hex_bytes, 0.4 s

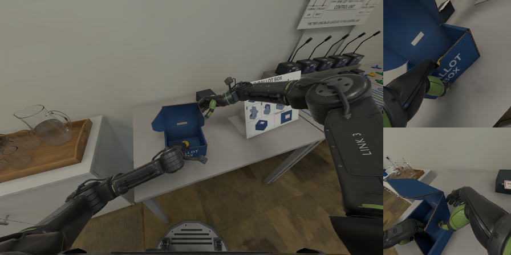R 38 405 477, -62 63 -48, -55 10 83, 54, tips 14 12 124, 21 81 125, 4 82 125, -12 82 121, -27 84 110. L -45 555 325, 0 100 7, -3 7 -100, 0, tips 16 -40 124, 21 -53 124, 4 -50 124, -12 -47 120, -27 -49 108. Base. Head 0 46. Camera 571, 0 72 69, 100 0 0

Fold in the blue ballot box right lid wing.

89A85A8AD78F7AA871E4E80F9377B77FF7407E58017967E48007A880080179E8017FC7FF801800800800FFF800800800800800800800800800800800800800800800800800800800800
